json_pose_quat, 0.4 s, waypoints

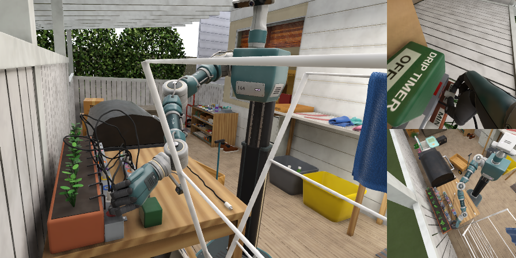R 768 -4 75, 64 -65 -41, 69 72 -7, 2, tips 18 34 106, 18 57 108, 7 45 63, -10 43 56, -22 42 51. Base. Camera 1053 484 421, -76 -61 -25, -64 77 6
{"arm": {"position": [0.768, -0.004, 0.075], "rotation": [0.492, 0.294, 0.787, -0.231], "gripper": 0.002, "thumb": [0.018, 0.034, 0.106], "index": [0.018, 0.057, 0.108], "middle": [0.007, 0.045, 0.063], "ring": [-0.010, 0.043, 0.056], "little": [-0.022, 0.042, 0.051]}, "base": [0.000, 0.000, 0.000]}

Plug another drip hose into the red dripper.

{"arm": {"position": [0.765, -0.006, 0.067], "rotation": [0.491, 0.294, 0.787, -0.231], "gripper": 0.000, "thumb": [0.020, 0.051, 0.098], "index": [0.021, 0.042, 0.099], "ring": [-0.010, 0.044, 0.056], "little": [-0.021, 0.042, 0.051]}}
